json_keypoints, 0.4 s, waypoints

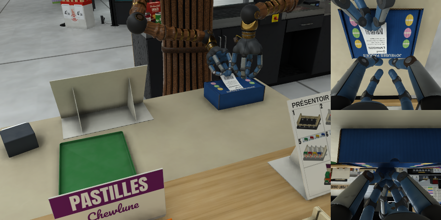R 582 178 126, 83 28 -47, 9 78 62, 0, tips 0 -9 177, 9 0 178, -1 10 178, -10 0 178. L 684 251 166, 4 1 -100, -90 44 -3, 29, tips 0 25 179, 25 0 179, 0 -24 179, -24 0 179. Base. Camera 2031 -88 735, -87 -4 -49, -2 100 -5
{"right": {"points": [482.0, 144.0, 182.6, 581.2, 170.2, 119.5, 583.0, 185.7, 131.9], "thumb": [0.0, -9.0, 177.3], "index": [9.4, 0.4, 178.3], "middle": [-0.6, 9.9, 178.1], "ring": [-10.0, 0.4, 178.0]}, "left": {"points": [679.9, 249.4, 286.1, 661.9, 261.8, 165.5, 706.4, 240.2, 166.8], "thumb": [0.0, 24.8, 178.9], "index": [24.8, -0.1, 178.8], "middle": [0.4, -24.3, 178.8], "ring": [-24.4, 0.2, 178.8]}, "base": [0.0, 0.0, 0.000]}

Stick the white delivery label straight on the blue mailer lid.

{"right": {"points": [480.1, 142.6, 176.0, 574.3, 168.0, 105.5, 576.8, 183.9, 117.3], "thumb": [1.0, 8.1, 166.3], "index": [-22.7, -0.5, 153.2], "middle": [0.4, -23.1, 154.1], "ring": [23.1, 0.4, 154.0]}, "left": {"points": [680.2, 249.3, 285.8, 662.1, 261.8, 165.2, 706.8, 240.0, 166.6], "thumb": [0.0, 24.8, 178.8], "index": [25.1, -0.1, 179.0], "middle": [0.4, -24.6, 178.9], "ring": [-24.7, 0.2, 179.0]}, "base": [0.2, -0.1, 0.000]}
